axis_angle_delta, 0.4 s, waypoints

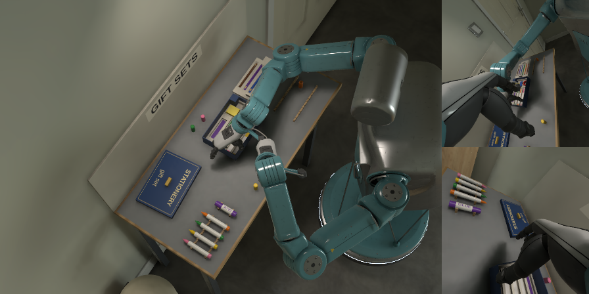R 599 39 79, -1 2 -100, 94 34 0, 58, tips 15 -2 125, 15 99 126, 7 43 74. L 460 152 274, 0 0 -100, -22 98 0, 84, tips 16 2 124, 23 -96 127, 7 -99 125. Base. Camera 454 780 1799, 9 -40 -91, -100 -7 -7

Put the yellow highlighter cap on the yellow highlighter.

right position: -3.5 3.4 -0.8; rotation: -0.14 -0.03 0.99 4.3; gripper: 3.1; thumb: 0.0 2.0 0.0; index: 0.0 -2.0 0.0; middle: 0.0 0.0 0.0
left position: 3.4 3.1 -4.0; rotation: -0.07 -0.03 1.00 24.5; gripper: 4.7; thumb: -0.1 -2.2 0.0; index: 0.1 1.6 -0.2; middle: 0.0 2.0 0.0
base: 0.0 0.0 0.0
